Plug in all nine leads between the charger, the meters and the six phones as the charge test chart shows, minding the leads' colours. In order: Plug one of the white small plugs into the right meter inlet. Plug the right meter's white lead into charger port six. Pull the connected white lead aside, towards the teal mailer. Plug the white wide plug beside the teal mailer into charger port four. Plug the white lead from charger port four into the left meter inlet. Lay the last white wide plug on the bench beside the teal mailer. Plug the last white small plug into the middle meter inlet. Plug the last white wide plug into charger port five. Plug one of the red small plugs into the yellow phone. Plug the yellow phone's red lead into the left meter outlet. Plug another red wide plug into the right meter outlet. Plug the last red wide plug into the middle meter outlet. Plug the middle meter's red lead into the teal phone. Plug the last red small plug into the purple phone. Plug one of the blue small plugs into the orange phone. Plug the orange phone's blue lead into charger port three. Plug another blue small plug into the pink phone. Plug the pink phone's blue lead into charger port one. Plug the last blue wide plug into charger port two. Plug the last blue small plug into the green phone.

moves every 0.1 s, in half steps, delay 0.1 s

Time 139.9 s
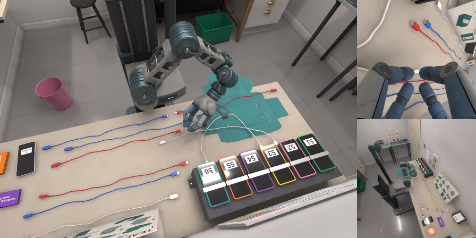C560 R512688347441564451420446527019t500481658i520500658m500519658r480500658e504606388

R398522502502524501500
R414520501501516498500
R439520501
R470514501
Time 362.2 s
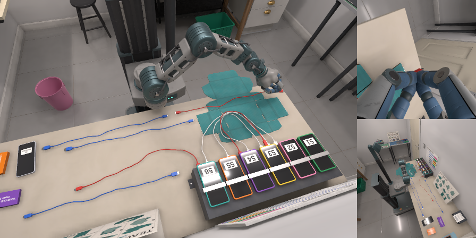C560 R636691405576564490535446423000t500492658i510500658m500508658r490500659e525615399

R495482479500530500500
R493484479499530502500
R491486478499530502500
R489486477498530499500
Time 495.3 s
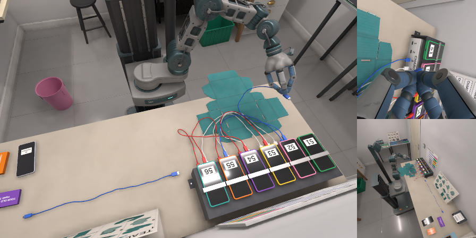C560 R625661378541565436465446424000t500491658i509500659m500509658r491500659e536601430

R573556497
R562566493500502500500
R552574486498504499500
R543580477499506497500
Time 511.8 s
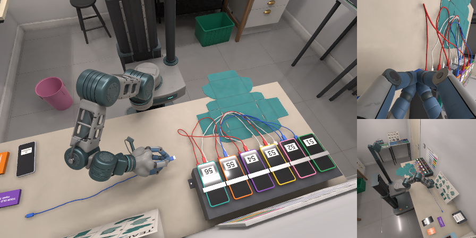C560 R490688314569565532571445456000t500492658i510500659m500508658r490500658e444610343

R477490589500480500500
R476494591500480500500
R477494594502482501500
R484494593502484501500
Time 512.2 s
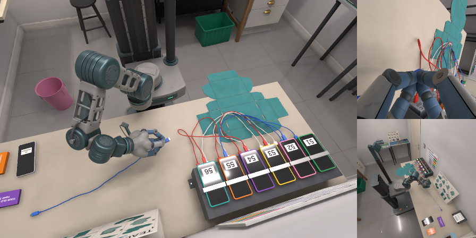C560 R485686333565564541576445465000t500492658i510500659m500508658r490500658e445602354

R488496595502486501500
R497498595502490501500
R502498589500494500500
R506498564
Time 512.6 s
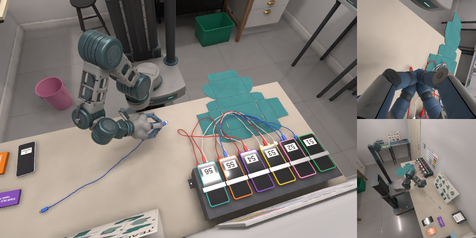C560 R483685353562564546578445471000t500492658i510500659m500508658r490500658e447596368

R504500536
R504502515501500503500e495498513
R504502511e466500510
R505498516e446502513
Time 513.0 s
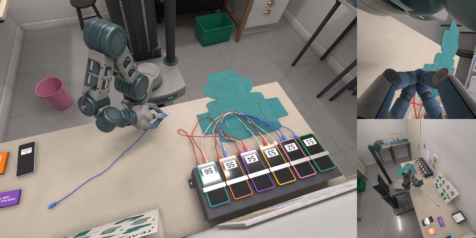C560 R485685360561565546579446471000t500492658i510500659m500508658r490500658e446595373

R506498523501502498500e458502517
R509498522e480500517
R507500517e490498515
R505500516500502500500e487498513
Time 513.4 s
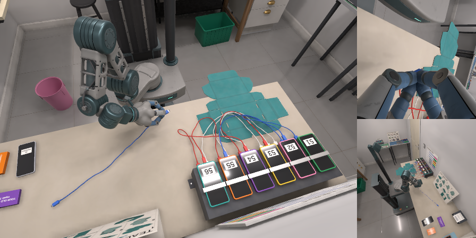C560 R486685364561564546579446471000t500492658i510500659m500508658r490500658e440595376

R504500518e481500515
R513498527500504500500e472500524
R524498541500506500500e469500536
R532498552500508500500e470500545
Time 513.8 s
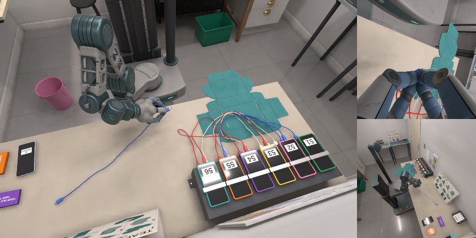C560 R488685369562565545578446469000t500492658i510500659m500508658r490500658e435595382

R544500560501510498500e475500550
R555500564501514498500e482500554
R564498564501514498500e491498549
R573498559498512499500e498498544
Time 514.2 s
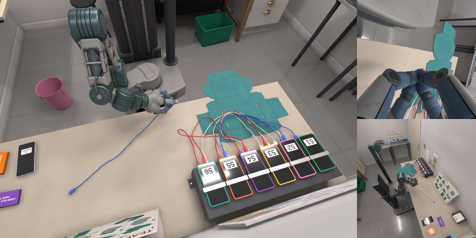C560 R498685381565564540576446463000t500492658i510500659m500508658r490500658e432595392

R577498552498512499500e506500532
R581498548501510498500e514502521
R585498541501510498500e521504513
R588498535498510499500e528506507
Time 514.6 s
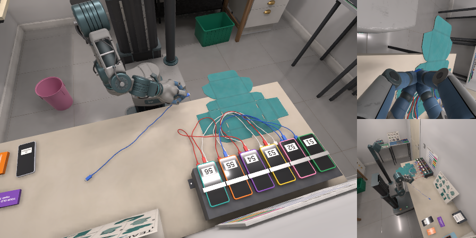C560 R515685392568564535573446458000t500492658i510500659m500508658r490500658e435595396

R589500532498508499500e533506501
R589500527501508498500
R590498525501508498500
R592498522498508499500
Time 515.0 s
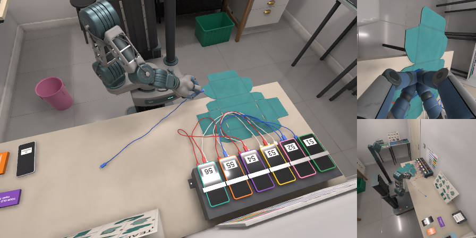C560 R534685399570564531570446454000t500492658i510500659m500508658r490500658e443596395

R595498521498508499500e555504481
R593498520500510500500e561500473
R594500518500510500500e566500471
R596500519499512497500e571502475
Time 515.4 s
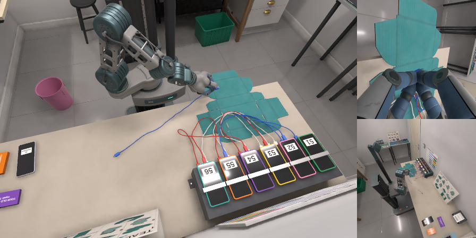C560 R553685403571565527568447450000t500492658i510500659m500508658r490500658e455597390

R595500521499512497500e575504484
R594498523498512499500e574508495
R592498522498514499500e575510502
R592500522500516500500e577512507
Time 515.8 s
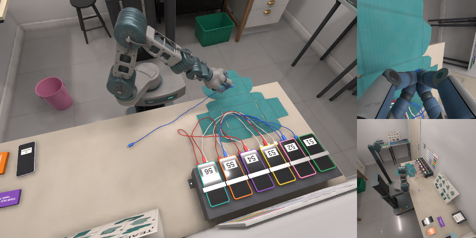C560 R572685408573564522564446445000t500492658i510500659m500508658r490500658e471598388

R595500521500518500500
R596498519498520499500
R595500517498522499500
R595500512498524499500
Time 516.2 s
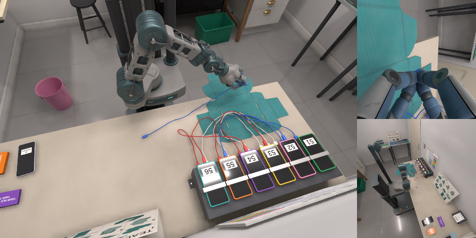C560 R592685412575565513557446437000t500492658i510500659m500508658r490500658e487602392

R596500506499526497500
R595498499499528497500
R591500488500530500500
R584500480500530500500
